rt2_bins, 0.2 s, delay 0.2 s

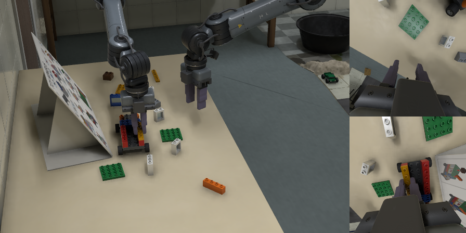R 337 49 63, 0 0 -100, 66 -75 0, 15. L 144 128 87, 0 0 -100, -35 -94 0, 45. Base. Camera 1465 940 925, -72 -49 -50, -55 84 -3

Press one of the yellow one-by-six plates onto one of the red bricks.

0 132 131 136 129 127 128 174 128 128 128 128 128 128 132 128 128 128
